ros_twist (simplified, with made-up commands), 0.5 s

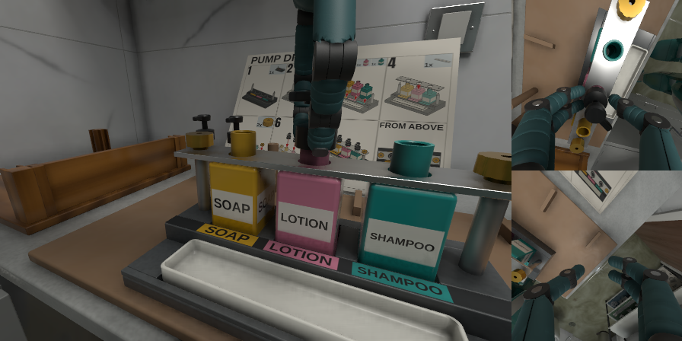R 456 -288 186, 1 0 -100, 41 -91 0, 33, tips 0 -26 145, 12 24 146, -12 24 147. L 393 -31 142, 0 0 -100, -100 9 0, 33, tips 0 25 145, 12 -24 146, -12 -25 146. Base. Head 4 17. Camera 201 6 166, 95 6 -30, 6 -100 0

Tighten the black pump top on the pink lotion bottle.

right_twist: {linear: {x: 0.000, y: 0.000, z: 0.000}, angular: {x: 0.00, y: 0.00, z: 0.00}}
right_gripper: {position: 0.033}
right_thumb: {thumb_x: 0.000, thumb_y: 0.000, thumb_z: 0.000}
right_index: {index_x: 0.000, index_y: 0.000, index_z: 0.000}
right_middle: {middle_x: 0.000, middle_y: 0.000, middle_z: 0.000}
left_twist: {linear: {x: 0.000, y: -0.002, z: 0.057}, angular: {x: 0.00, y: 0.00, z: 1.02}}
left_gripper: {position: 0.038}
left_thumb: {thumb_x: 0.000, thumb_y: 0.003, thumb_z: 0.000}
left_index: {index_x: 0.000, index_y: -0.003, index_z: 0.000}
left_middle: {middle_x: 0.000, middle_y: -0.002, middle_z: 0.000}
cmd_vel: {linear: {x: 0.000, y: 0.000}, angular: {z: 0.000}}
head: {pan: 0.00, tilt: 0.00}
